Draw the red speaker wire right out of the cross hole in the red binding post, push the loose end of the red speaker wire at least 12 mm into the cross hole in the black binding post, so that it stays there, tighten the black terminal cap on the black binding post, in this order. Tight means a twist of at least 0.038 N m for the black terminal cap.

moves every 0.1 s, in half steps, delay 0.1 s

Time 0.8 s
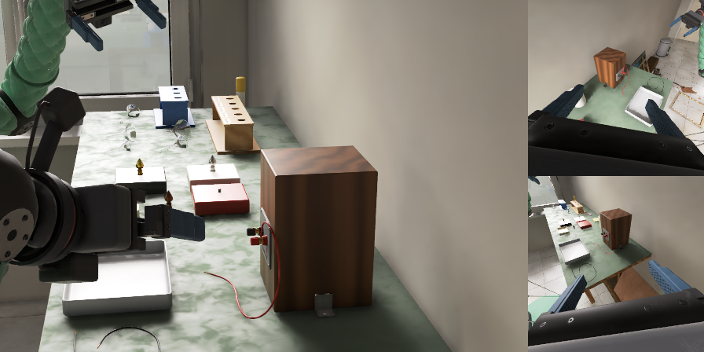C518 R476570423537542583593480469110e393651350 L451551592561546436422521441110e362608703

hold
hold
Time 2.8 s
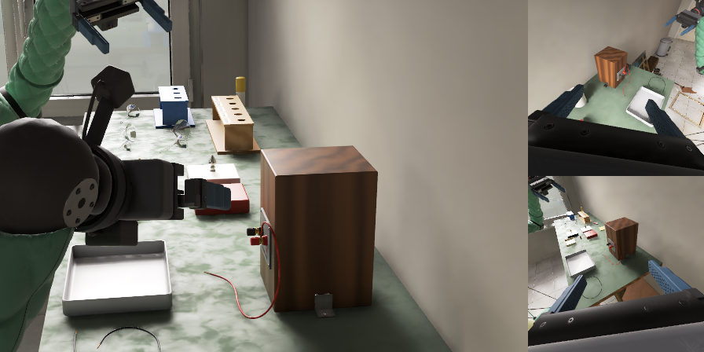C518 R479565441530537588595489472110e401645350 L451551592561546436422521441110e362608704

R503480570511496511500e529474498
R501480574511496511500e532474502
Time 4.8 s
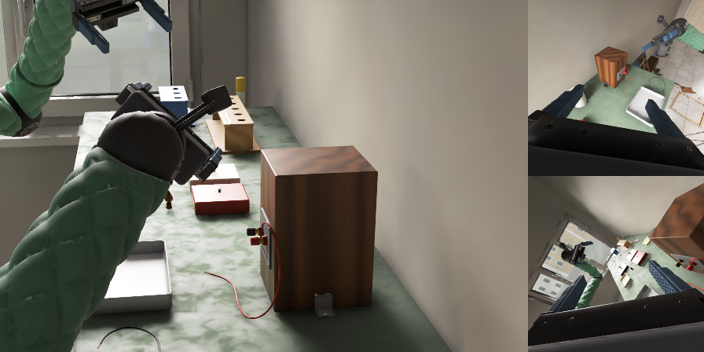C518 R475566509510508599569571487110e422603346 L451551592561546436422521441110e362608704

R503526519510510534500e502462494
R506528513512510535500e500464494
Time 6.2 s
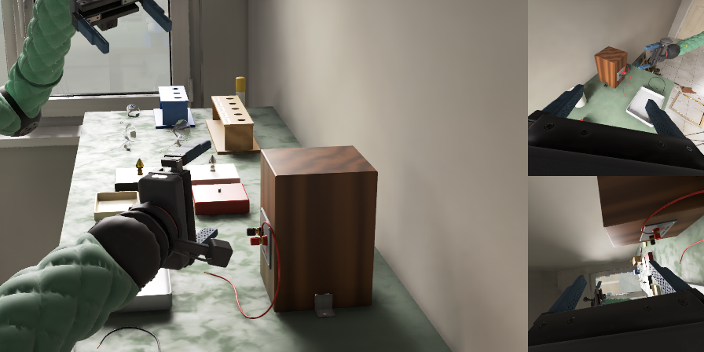C518 R484587505539496592504600503110e414583339 L451551592561546436422521441110e361608704

R511522477510512517500e493488495 Le503500499
R509518478509512514500e494492498
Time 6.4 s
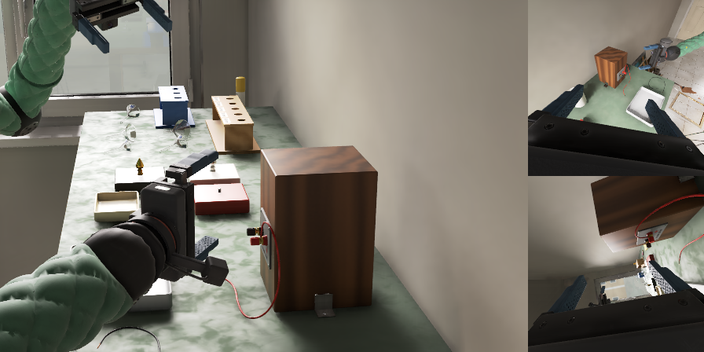C518 R486590502544494589496600508110e412580338 L451551592561546436422521441110e361607704

R509516478507512514500e494492498 Le510510495
R506514479508510512500e493492495
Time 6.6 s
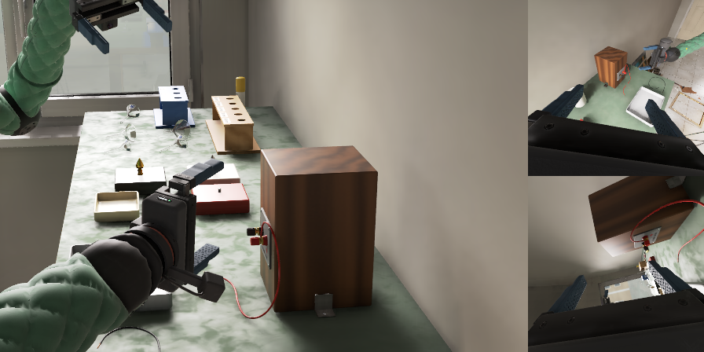C518 R487592500548494587491599512110e411579337 L451550592561546436422521441110e361607704

R505512481506508511500e496494499 Le510508495
R504510484507506509500e498498499
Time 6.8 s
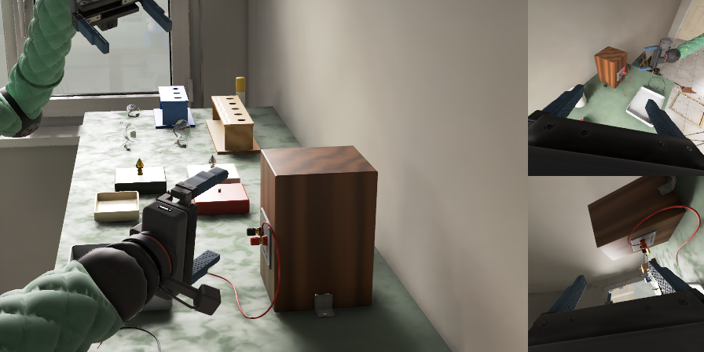C518 R487593498550494586489598514110e410578337 L451551592561546436422521441110e362608703

R503506488506506507500e502496501
R502508490504506506500e505498504
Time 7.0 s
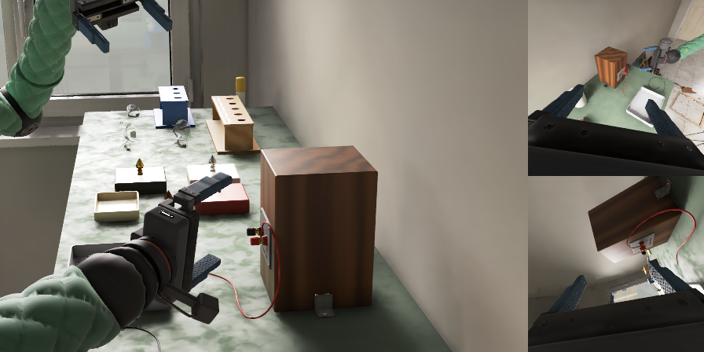C518 R488594497553493584486597517110e409578336 L451551592561546436422521441110e362608703

R501502492e502498501
Re505498504
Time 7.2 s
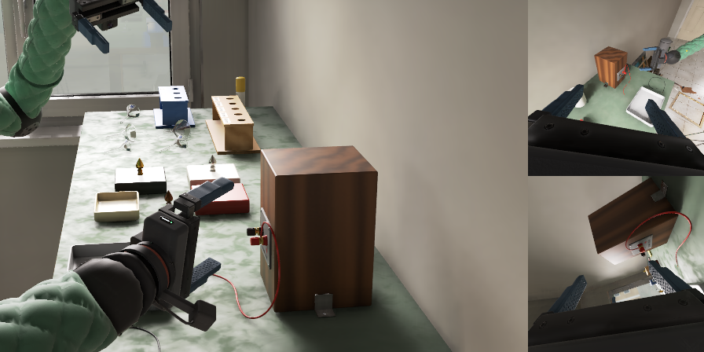C518 R488595496554493584484597518110e409578336 L451551592561546436422521441110e362608703

hold
hold
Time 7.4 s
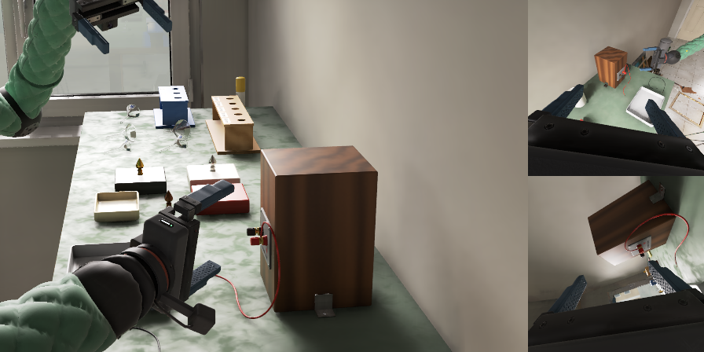C518 R488595496554493584484597518110e408577336 L451551592561546436422521441110e362608703

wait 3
R496496500
R496494500
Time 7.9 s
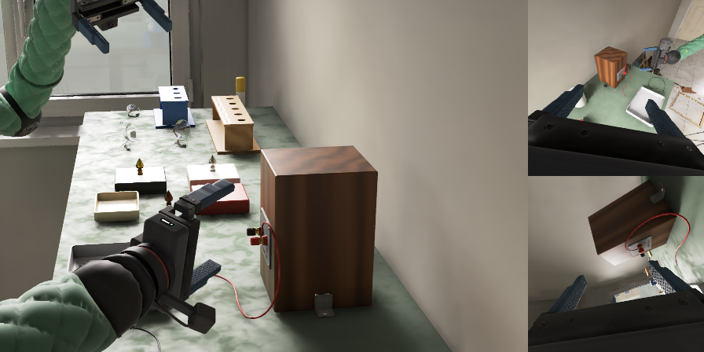C518 R488595496554493584484597518110e408577336 L451551592561546436422521441110e362608703

hold
hold
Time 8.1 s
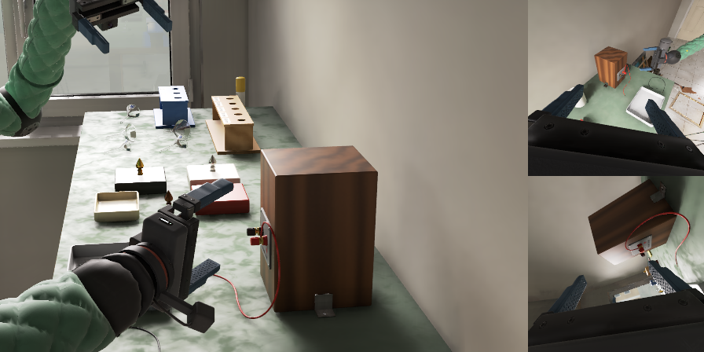C518 R488595496554493584484597518110e408577336 L451551592561546436422521441110e362608703

hold
R499498504494504510460
R499500508486506518460e515464510
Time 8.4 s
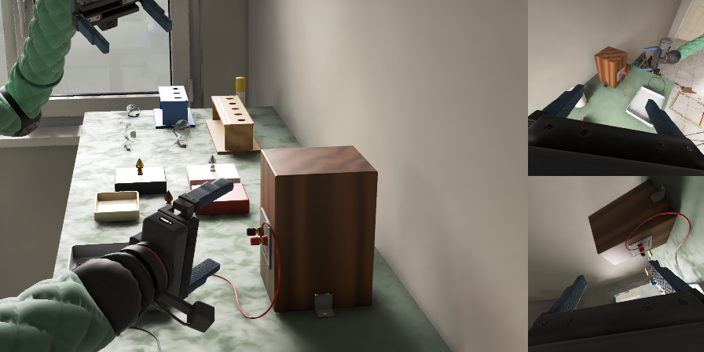C518 R488595496555494584484597518110e409576336 L451551592561546436422521441110e362608704

R499500513482506523460e520446514
R501504513483508526460e526436521
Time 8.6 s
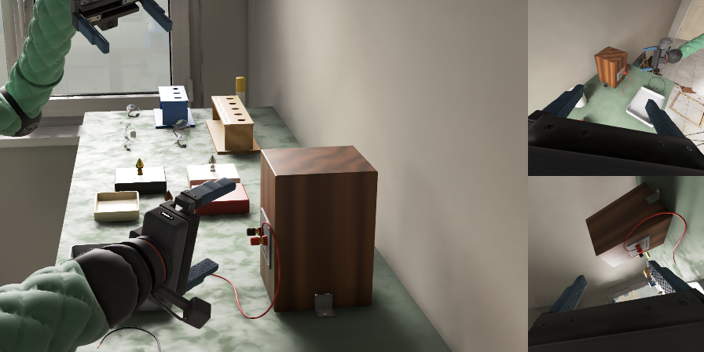C518 R488595497557503582477596513095e410571337 L451551592561546436422521441110e362608703

R501502513485510526460e529424524
R499504514485510528464e531424530
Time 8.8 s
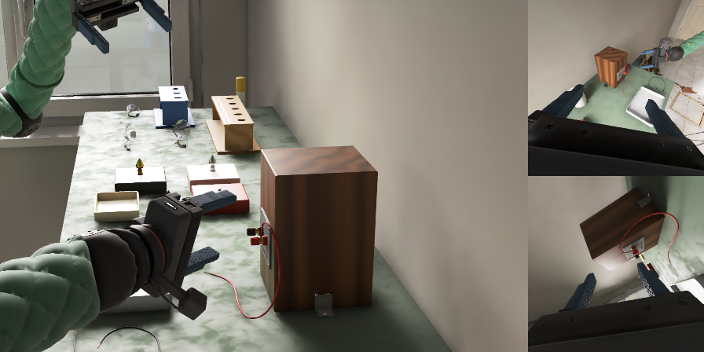C518 R489595498558510581470595509066e411567338 L451551592561546436422521441110e362608703

R500506517484516535500e537422536
R502508522486522542500e549412551
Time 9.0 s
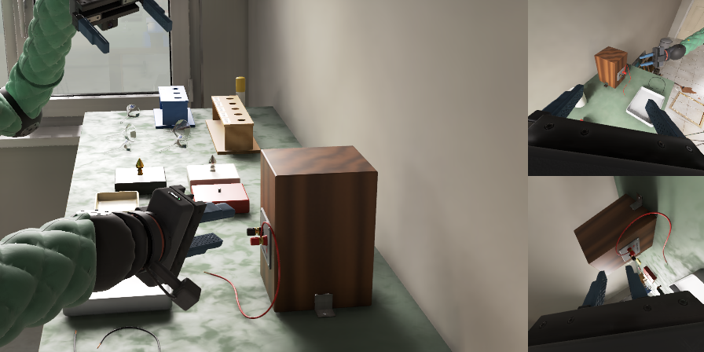C518 R489596500560523577459591505030e415556342 L451551592561546436422521441110e362608703

R500510526488530547500e556400565
R503512531496542554500e571426575
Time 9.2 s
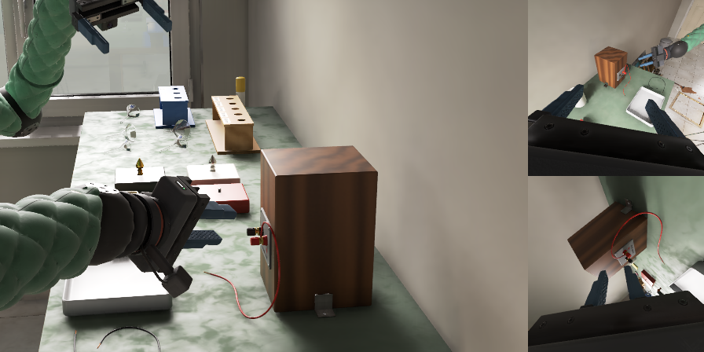C518 R489598502561535571446584505030e420546348 L451551592561546436422521441110e362608703

R502516538507556559500e585452583
R502518539522566554500e592480588
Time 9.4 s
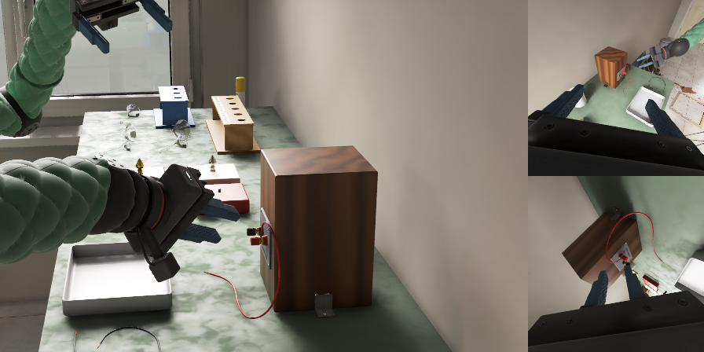C518 R490599505564548560432571515030e428541356 L451551592561546436422521441110e362608703

R502516538532572545500e591492590
R503514536541576531500e592514588
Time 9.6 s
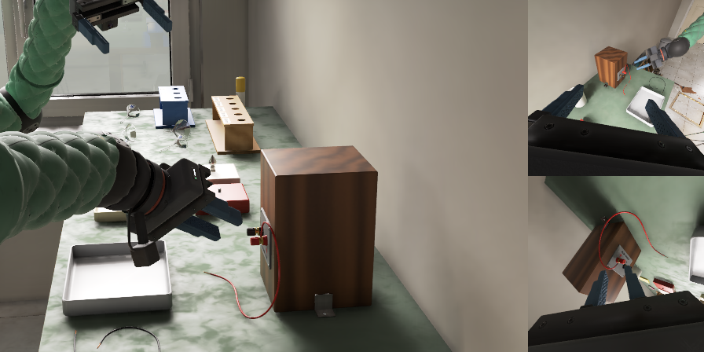C518 R490601510567556548426556538030e437540364 L451551592561546436422521441110e362608703

R504512534549578522500e590530587
R504512527553572508500e582544582
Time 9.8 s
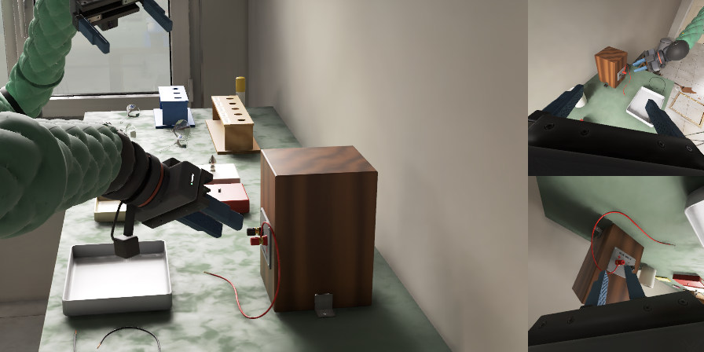C518 R491603513573557538436541565030e446542373 L451551592561546436422521441110e362608703

R506508524552566499500e576548580
R506506517547554495500e562548572
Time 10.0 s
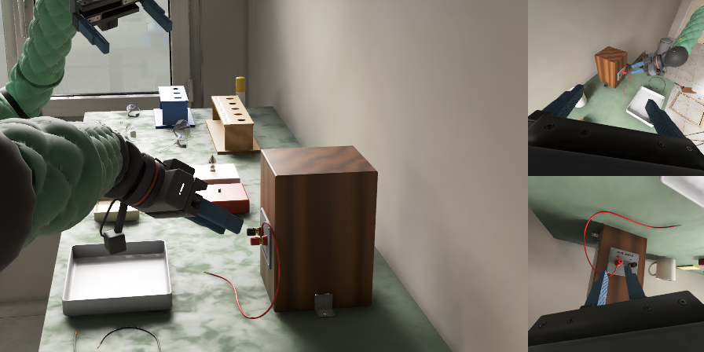C518 R491604516581552528454525585030e453547381 L451551592561546436422521441110e362608703

R506502513540544492500e551544561
R503502508530532490500e538536550
